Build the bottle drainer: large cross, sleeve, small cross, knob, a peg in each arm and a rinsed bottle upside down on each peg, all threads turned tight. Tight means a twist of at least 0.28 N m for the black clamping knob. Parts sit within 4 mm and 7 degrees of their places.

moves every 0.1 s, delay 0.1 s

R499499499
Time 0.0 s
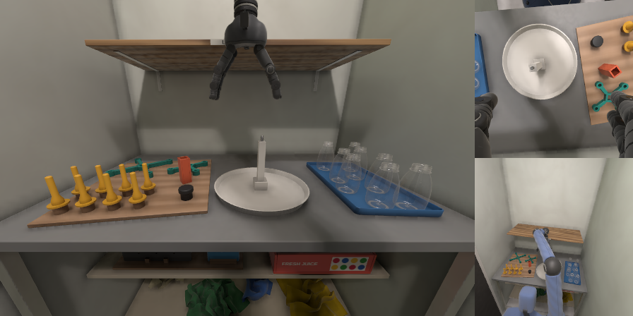C517 R503488373499600500401499514153t500408677i515590678m485590678e534431264 E508517

R499498499
R499496499e499497502
R498493499e501494503
R498489499e501490503
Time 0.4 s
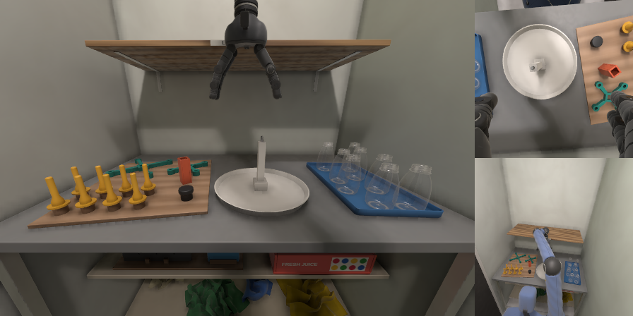C517 R503488373499600500401499514153t500408677i515590678m485590678e534432263 E508517

R499486499e500487502
R499483499e501484502
R499480499e500482502
R499478499e497481501
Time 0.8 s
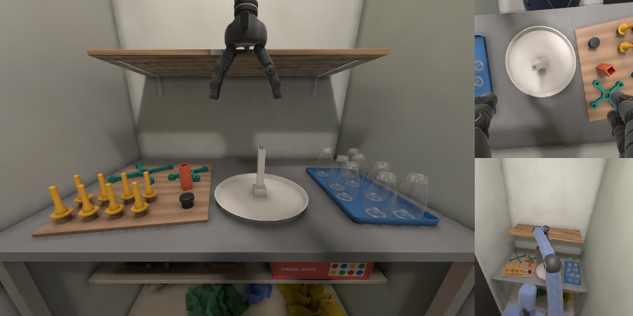C517 R503488373499600500401499514153t500408677i515590678m485590678e534432263 E508517

R498475499e492481499
R498474499e490481498
R499477499e496481501
R499479499e499481502
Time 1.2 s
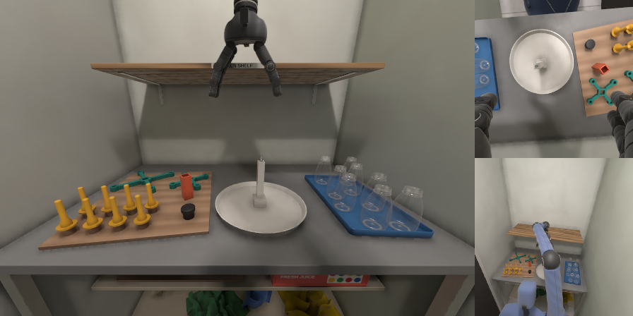C517 R503486373499600500401499514153t500408677i515590678m485590678e531432262 E508517

R499479499e500481502
R499479499e500481502
R499479499e499481502
R499480499e501481503
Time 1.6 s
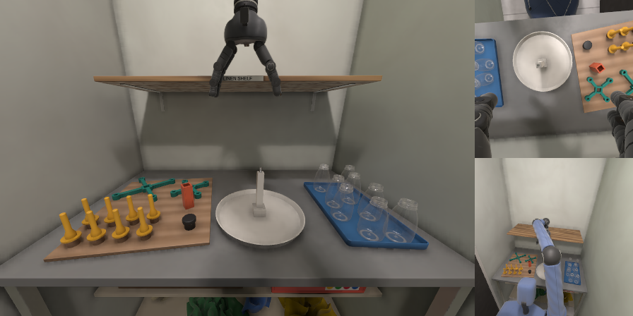C517 R503486373499600500401499514153t500408677i515590678m485590678e530432262 E508517

R499481499e503481504
R499480499e500481503
R499479499e499481502
R498480499e501481503
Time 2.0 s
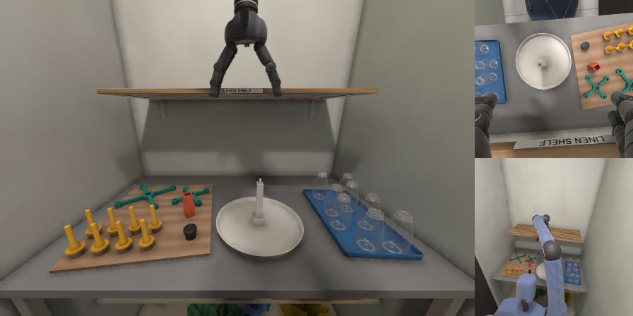C517 R503486373499600500401499514153t500408677i515590678m485590678e531432262 E508517

R498479499e499481502
R499479499e499481502
R499479499e500481502
R499480499e500481503
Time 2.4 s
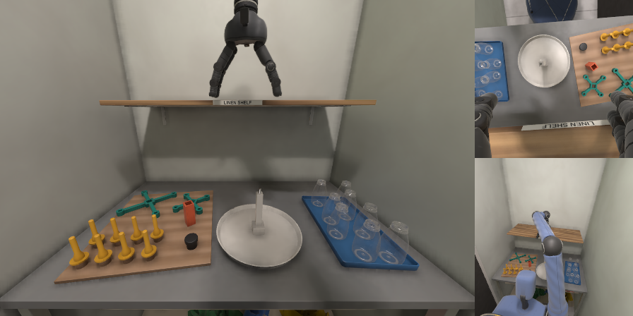C517 R503486373499600500401499514153t500408677i515590678m485590678e531431262 E508517

R499480499e500481503
R498479499e501481503
R498478499e498481501
R498478499e497481501
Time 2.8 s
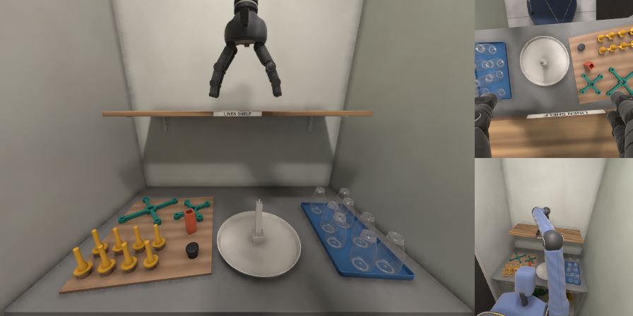C517 R503486373499600500401499514153t500408677i515590678m485590678e531432262 E508517

R499479498e500481503
R499480499e503480504
R499479499e500481502
R499479499e498481502
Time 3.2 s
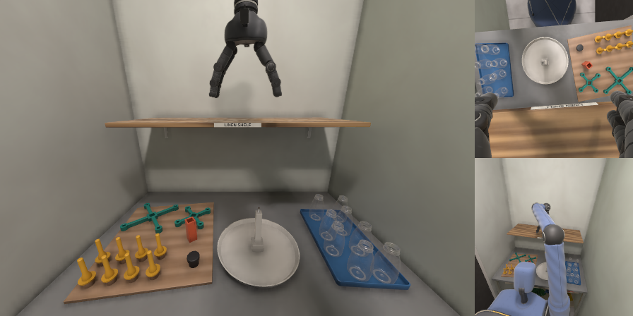C517 R503487373499600500401499514153t500408677i515590678m485590678e531432262 E508517

R498479498e499481502
R498480499e500481503
R499480499e499481502
R499478499e498481502
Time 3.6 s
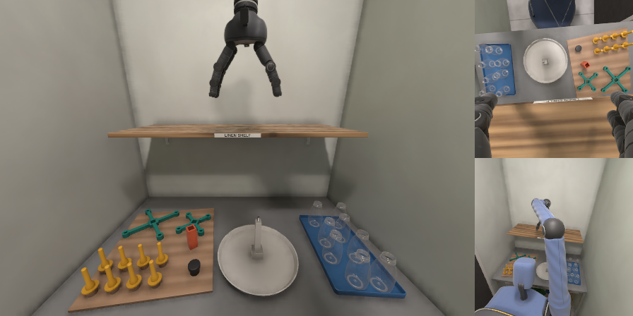C517 R503486373499600500401499514153t500408677i515590678m485590678e531432262 E508517

R498479498e500481502
R498479499e500481503
R499480499e501481504
R499479499e499480502
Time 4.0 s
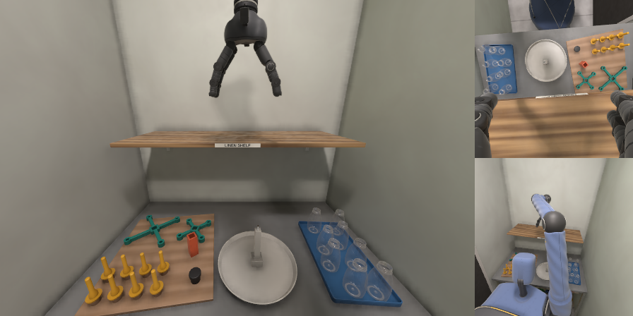C517 R503486373499600500401499514153t500408677i515590678m485590678e530432262 E508517

R498479499e499480502
R498479498e500481503
R499478498e500480502
R499479499e501480503
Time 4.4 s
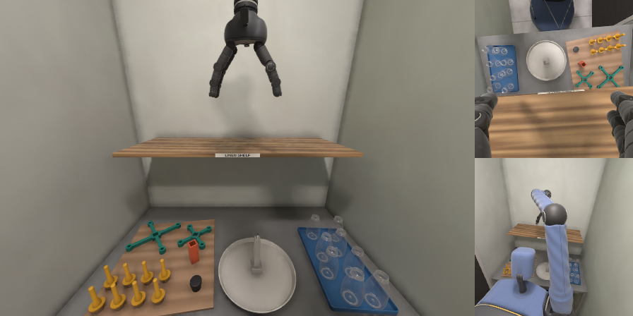C517 R503486373499600500401499514153t500408677i515590678m485590678e531432262 E508517

R498480499e502480504
R498483499e506481506
R498485499e510482507
R499489499e506487506
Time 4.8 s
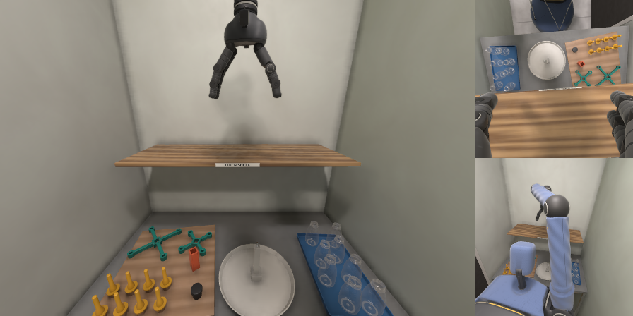C517 R503488373499600500401499514153t500408677i515590678m485590678e534431263 E508517

R499492498e500493503
R498494498e497497501
hold
hold
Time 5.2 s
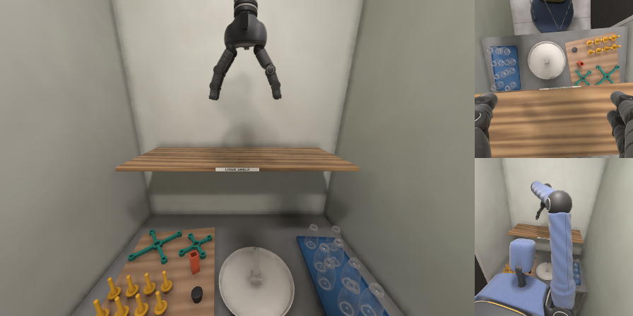C517 R503488373499600500401499514153t500408677i515590678m485590678e534431263 E508517

R499499499
hold
hold
hold
R498496498e498498502
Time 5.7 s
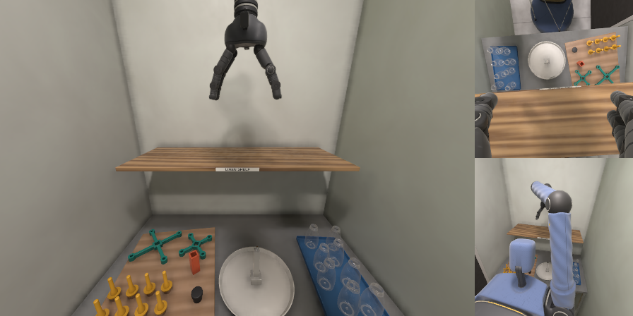C517 R503488373499600500401499514153t500408677i515590678m485590678e534431263 E508517

R498492499e498494502
R498488499e499490502
R498486498e500488503
R498483498e500484503
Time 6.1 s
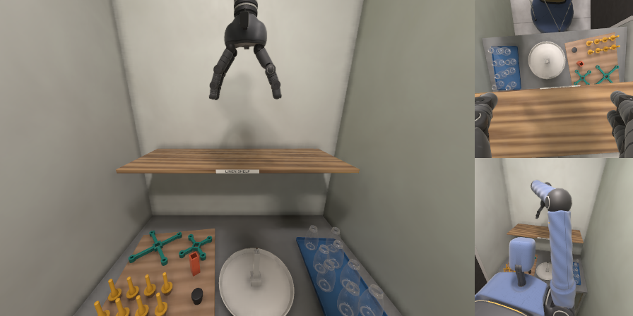C517 R503488373499600500401499514153t500408677i515590678m485590678e534430263 E508517

R499480499e499482503
R499476499e494481501
R498473499e489480498
R498474499e491481498
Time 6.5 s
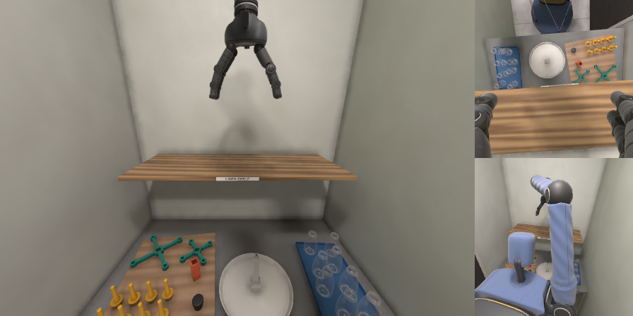C517 R503487373499600500401499514153t500408677i515590678m485590678e533431263 E508517

R498478498e497482501
R499480499e499482503
R499481499e502481504
R499480499e501481504
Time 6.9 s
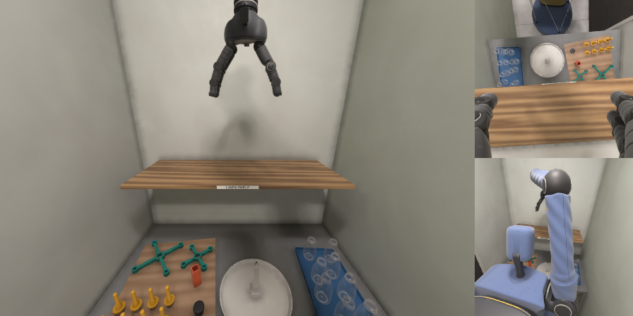C517 R503486373499600500401499514153t500408677i515590678m485590678e531430262 E508517

R498479498e499481503
R498478498e498481502
R498479498e500480503
R498479499e500480503
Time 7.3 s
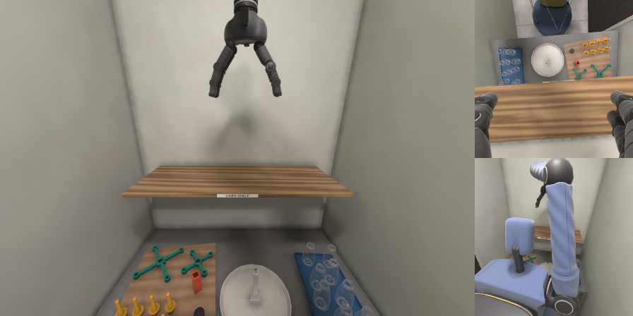C517 R503486373499600500401499514153t500408677i515590678m485590678e530431261 E508517

R498479499e500481503
R498478499e497481502
R498478499e498481502
R498479498e500481503
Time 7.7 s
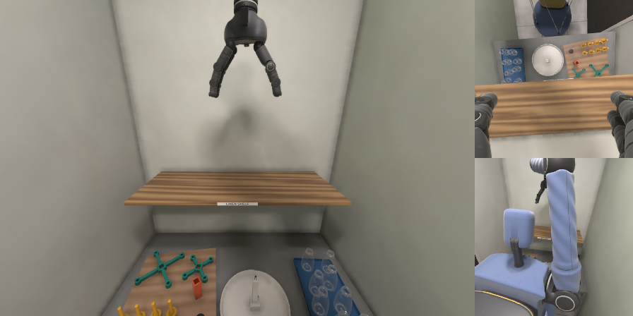C517 R503486373499600500401499514153t500408677i515590678m485590678e530431261 E508517

R499480498e501481504
R499480499e501481504
R498479499e498481502
R498479498e498481502
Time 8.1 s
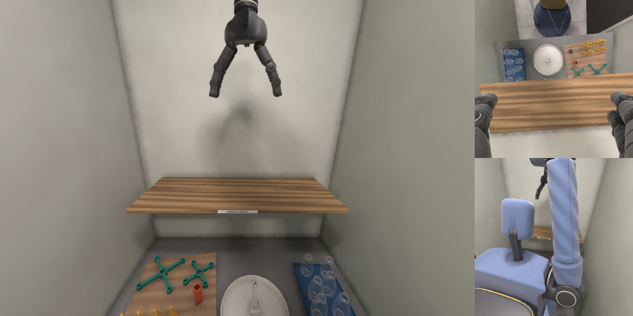C517 R503487373499600500401499514153t500408677i515590678m485590678e531430261 E508517

R498479498e500481503
R498479498e499481503
R498480499e499481503
R498479499e498481502
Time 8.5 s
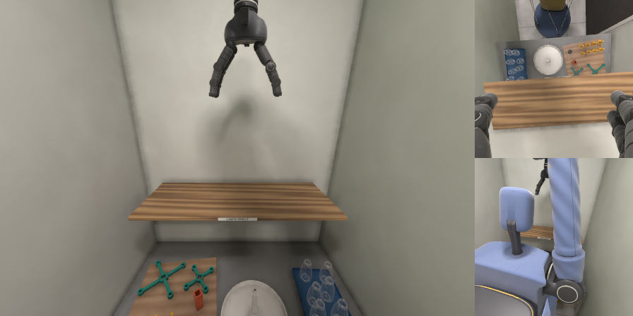C517 R503486372499600500401499514153t500408677i515590678m485590678e531431261 E508517

R498479498e499481503
R498479498e501480503
R499479499e500481503
R499479499e498482503
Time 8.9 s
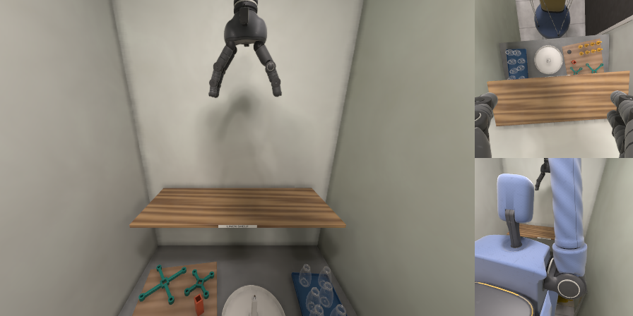C517 R503486372499600500401499514153t500408677i515590678m485590678e531431261 E508517

R498480498e499481503
R497480498e499481503
R498479498e499481503
R498478498e498481503
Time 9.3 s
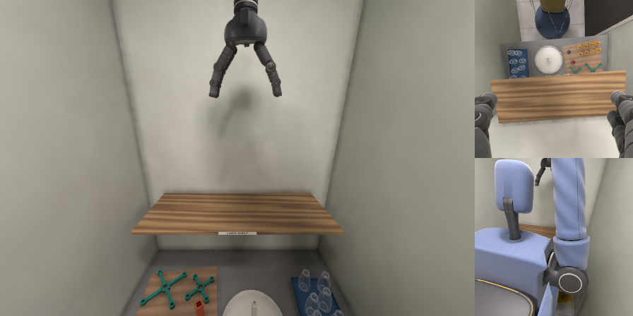C517 R503487373499600500401499514153t500408677i515590678m485590678e531431261 E508517

R498479499e499481503
R498479499e499481503
R498480498e501481504
R498482498e505481505
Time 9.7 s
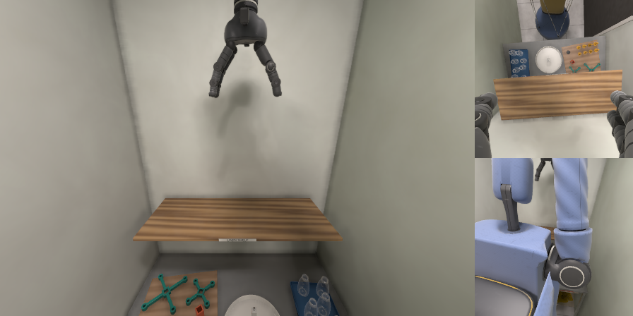C517 R503486373499600500401499514153t500408677i515590678m485590678e530431261 E508517

R498485499e509481508
R499488499e507485507
R499492498e502492504
R498495498e498498502
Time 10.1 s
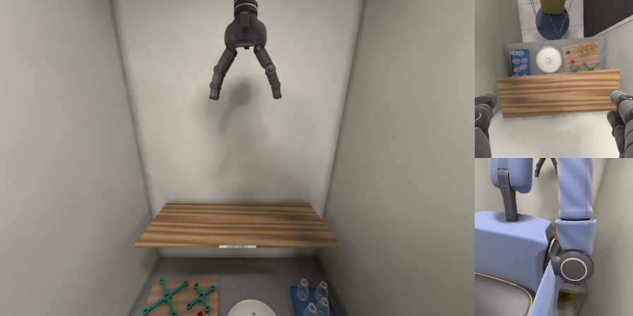C517 R503488373499600500401499514153t500408677i515590678m485590678e534431263 E508517

hold
hold
hold
hold
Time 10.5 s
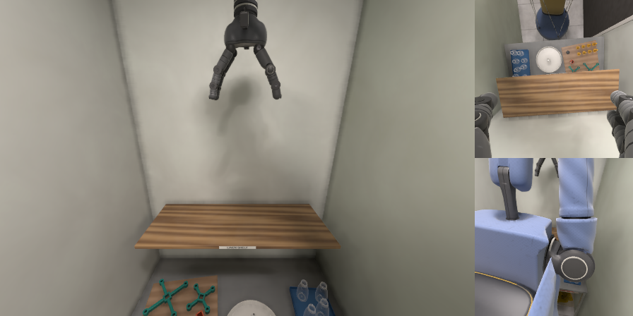C517 R503488372499600500401499514153t500408677i515590678m485590678e534431263 E508517

R498501498t500501500i500499500m500499500
R494508498500501501500t500509500i500491500m500491500
R489517497500502502500t500512500i500488500m500488500e543502521
R487525497499503503500t500511499i500489499m500489499e558505525
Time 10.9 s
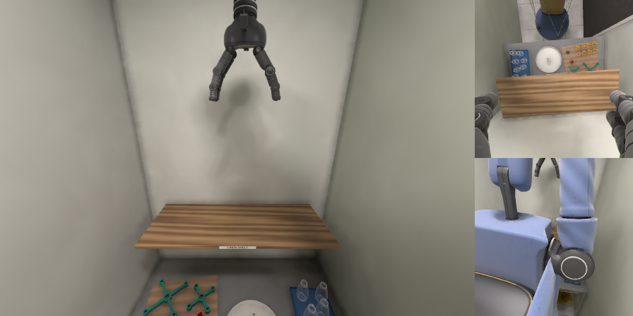C517 R501491372498600500401498515147t500414677i515584679m485584679e545431268 E508517

R485529495499503504500t500508499i500490499m500490499e561508526
R482531494499504505500t500506500i500489500m500489500e558511527
R475539492499505506500t500506500i500488500m500488500e560521537
R470547492499506507500t500506500i500488500m500488500e561532550
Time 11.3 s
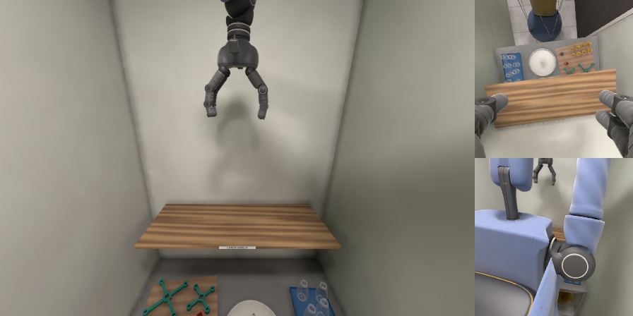C517 R495503371494600498402494520125t500424677i515571678m485571678e562434275 E508517

R469551493499506508500t500507500i500488500m500488500e556538554
R470552494498506509500t500508500i500488500m500488500e547541552
R470552492498506509500t500509500i500488500m500488500
R470552491498506508500t500509500i500488500m500488500
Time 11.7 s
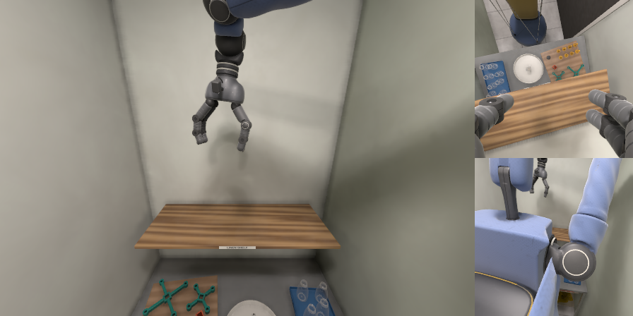C517 R483525368483599497406485529101t500433677i515556678m485556678e584448296 E508517

R470553491497506508500t500509500i500488500m500488500e524544545
R470553491497506508500t500510500i500488500m500488500e519544541
R470554491497506508500t500510500i500488500m500488500e515546540
R470554492497506508500t500511500i500488500m500488500e512547539
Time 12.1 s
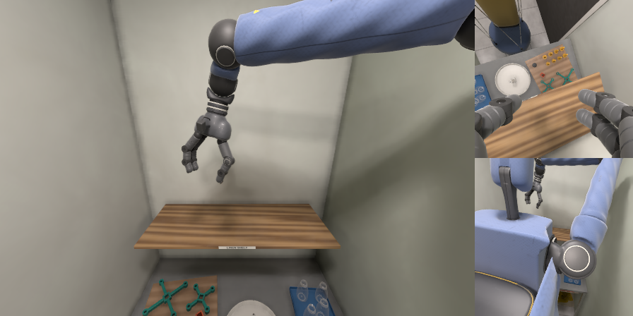C517 R470548365473596496411476539075t500444677i515542678m485542678e593466314 E508517

R471554492496506508500t500512500i500495500m500495500e508546537
R471554492496505508500t500512500i500495500m500495500e505547535
R470554491496505508500t500512500i500496500m500496500e502548533
R470555491496506507500t500504500i500499500m500499500e499548531
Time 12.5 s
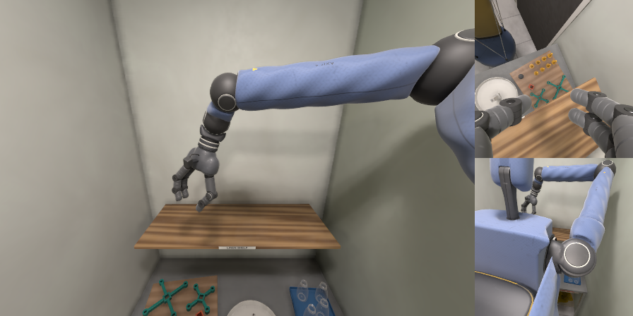C517 R458572363462592494418469548051t500459677i515532678m485532678e595485330 E508517

R471555492496506507500t500506499i500493499m500493499e497550530
R471554492496506507500t500503500i500499500m500499500e497551528
R471554491496505507500t500505500e495552526
R470555491496505508500t500508498i500495499m500495499e493553524
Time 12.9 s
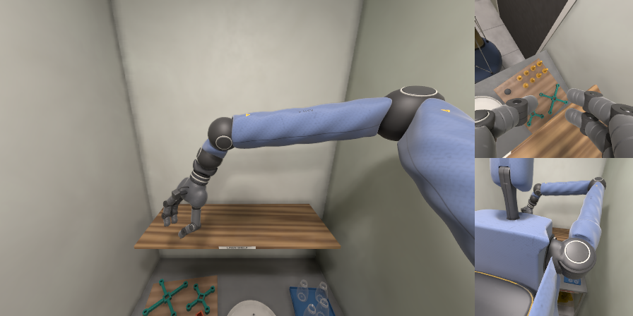C517 R445595360452587492426465557038t500467676i515527678m485527678e593505342 E508517

R470555491496505508500t500502500i500501500m500501500
R471555491496505507500
R472554492496505506500t500498501e490555517
R471554492495505507500e488556514
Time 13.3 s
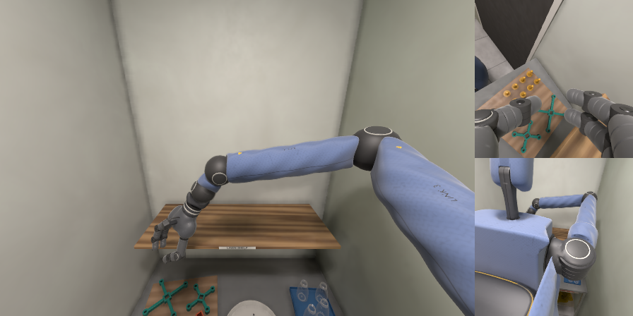C517 R431622357441580490436461566035t500470676i515527678m485527678e587534354 E508517

R470554491495505507500e490560513
R471555491495505507500e489563510
R471556491495505507500
R471556491495505507500e486566504
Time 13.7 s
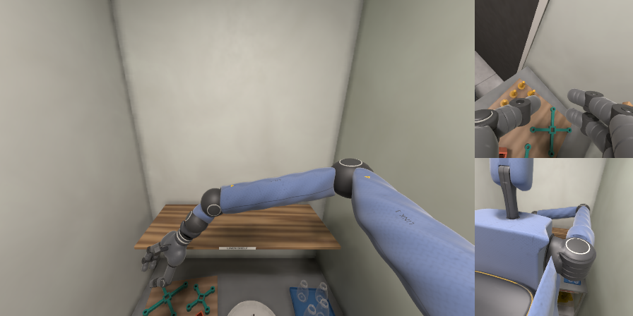C517 R420642354434574489444461573036t500470676i515528678m485528678e582553358 E508517

R471554492495505507500e485560501
R470555491495504507500e484561498
R470556491494504507500e485565494
R471556491494505506500e484565491
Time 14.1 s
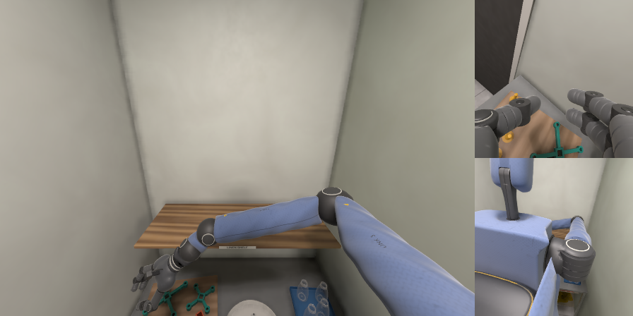C517 R407665351426566488453462580036t500470676i515528678m485528678e576578359 E508517

R471555491494504506500e483563488
R471554492495504507500e482561485
R471553492495504507500e481558483
R472553491494504506500e479556481
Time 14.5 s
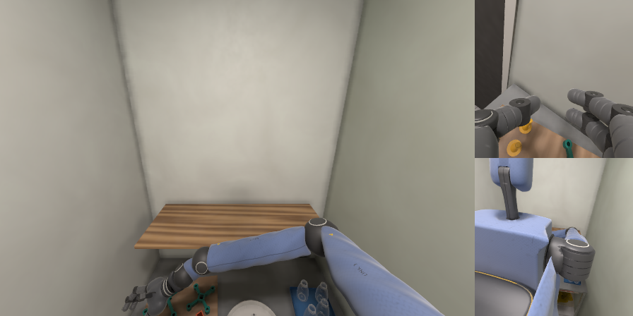C517 R395690349419558487462466586036t500470676i515528678m485528678e568606354 E508517

R478540493496503505500e483542484
R486526495498502503500
R493514497
hold
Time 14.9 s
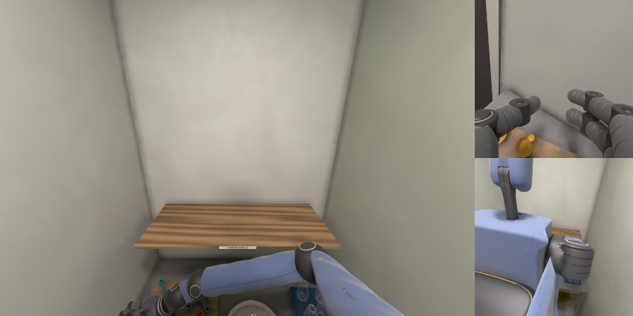C517 R386707347415551486468470590036t500470676i515528678m485528678e561623347 E508517

R499500499500500500500
hold
hold
R501499499
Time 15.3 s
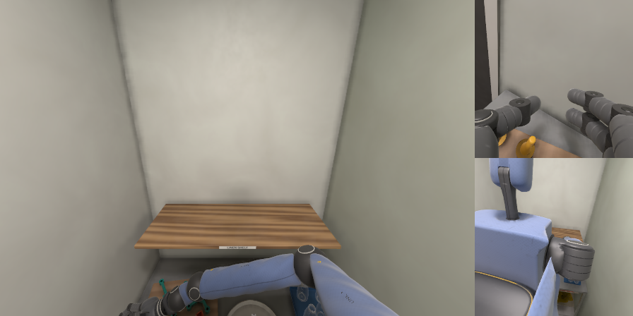C517 R385708347415550486468470590036t500470676i515528678m485528678e560625347 E508517

R501499500
R501499501 B499501501
R502500501500501500500 B499502502
R504500502 B499502503
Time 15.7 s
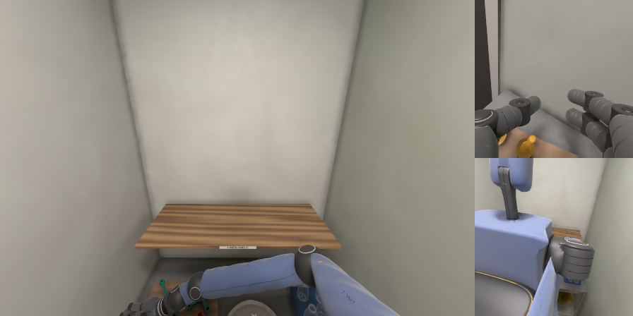C517 R386708347415550486468470590036t500470676i515528678m485528678e561625347 E508517

R505499503 B498502504
R505499503 B498502504
R506500504500501500500 B498503504
R508499505 B498503504
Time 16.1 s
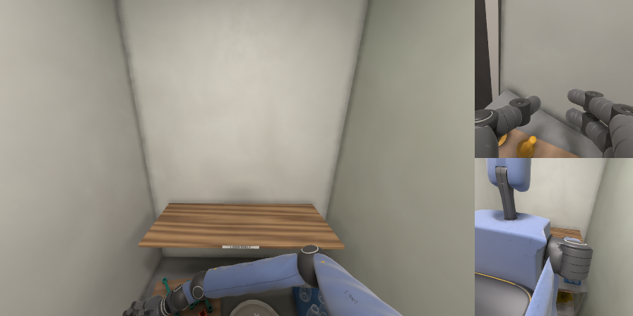C517 R388708349414550487469470590036t500470676i515528678m485528678e563625347 E508517

R508499505500501500500 B497503505
R508499505500501500500e508497500 B497504506
R509499506500502500500e509497500 B497505507
R511499508e511498500 B497505507
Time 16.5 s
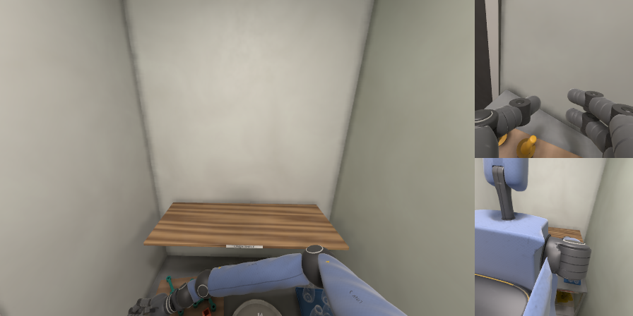C517 R392708352414550489471470591036t500470676i515528678m485528678e567625347 E508517

R512500508501501500500e512499500 B496505507
R512499508501502500500e513499499 B496505508
R513499508500502500500e513498499 B496505509
R515500509500502500500 B495506509
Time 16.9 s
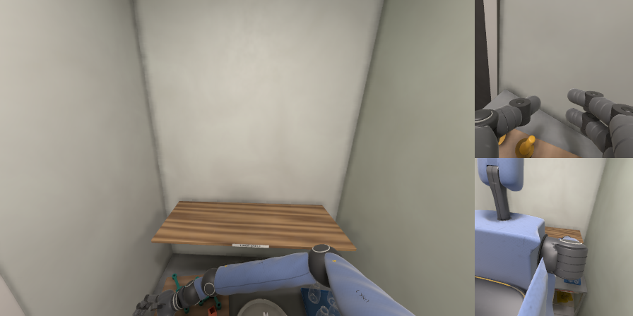C517 R398708355414550492473470592036t500470676i515528678m485528678e573624346 E508517

R515500509500502500500 B495506509
R516499509500502500500 B495507510
R518499511500502500500 B495507511
R518500511500502500500e516496499 B494507511
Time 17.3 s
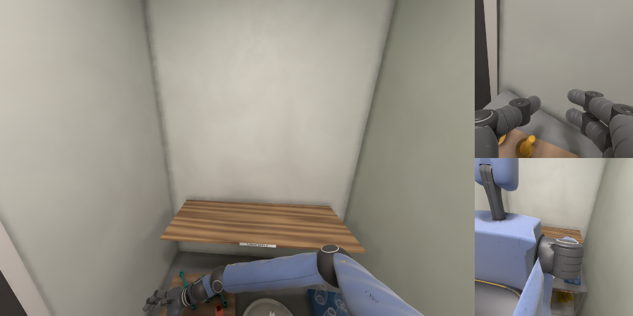C517 R407708361414550495477470592036t500470676i515528678m485528678e581623345 E508517

R519500511500502500500e516495499 B494508512
R520499510500502500500e517497497 B494508512
R521499511500503500500e519497496 B494508512
R522499512500503500500 B493509513
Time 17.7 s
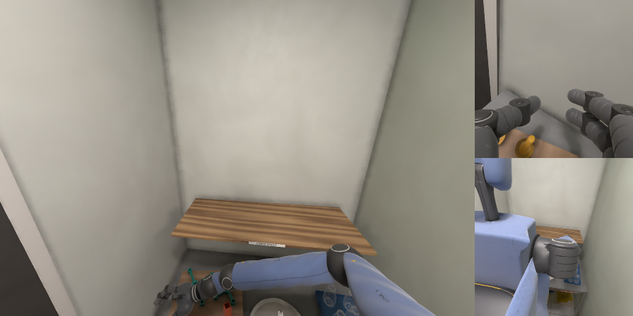C517 R417709366413550498480470593036t500470676i515528678m485528678e589621344 E508517

R522499511500502500500 B493509514
R523499511500502500500 B493509514
R525500512500503500500 B493509514
R526500513500503500500e521495495 B492510515
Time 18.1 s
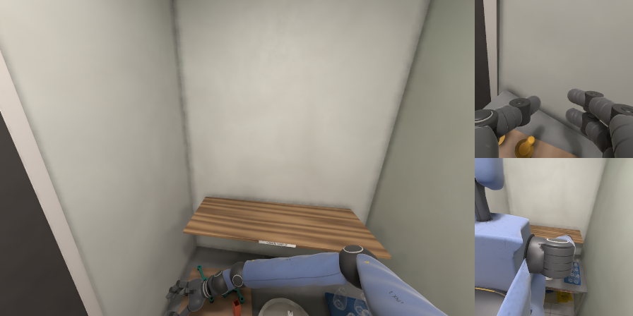C517 R426708371413550501483470594036t500470676i515528678m485528678e597620342 E508517

R527499512500503500500e520494496 B492510515
R527499511500503499500e521496494 B492510515
R529499512500503500500e523496492 B492511516
R528499512500503500500e522496492 B492511516
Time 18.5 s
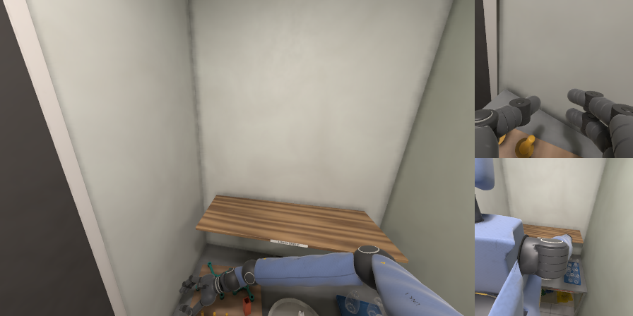C517 R440708377413550505488470595036t500470676i515528678m485528678e608617339 E508517

R530500513500504500500e523496491 B492511517
R531499512500504500500 B491511517
R531499511500503500500 B491511517
R532499510500503500500 B491511518
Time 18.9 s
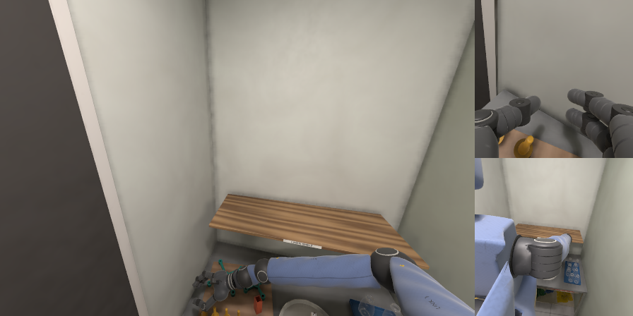C517 R453709383414550510493470595036t500470676i515528678m485528678e617616335 E508517

R532499511500504500500e523494489 B491512518
R534500511500504500500e523493489 B491512518
R534499511500503500500e523494488 B490512518
R535499510500503500500e523495487 B490512519
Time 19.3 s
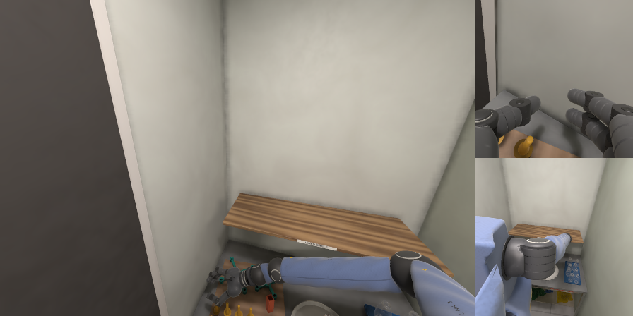C517 R470709388415550515499470595036t500470676i515528678m485528678e629613329 E508517

R536499509500504500500e523495486 B490513520
R536499509500504500500e523496485 B491513519
R537499509500504500500e523495484 B490513519
R537499509500504500500e522495484 B490513520
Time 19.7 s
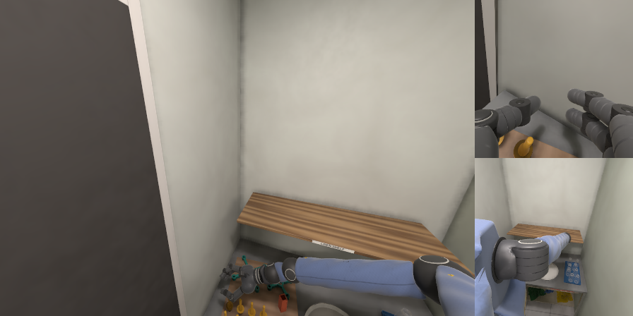C517 R485708393415550519504470595036t500470676i515528678m485528678e638611324 E508517

R537499507500504500500e522495483 B490513520
R538499507500504499500e521495483 B490513520
R540499507500504499500e522494482 B489513520
R539499506500504500500e521495482 B489513520
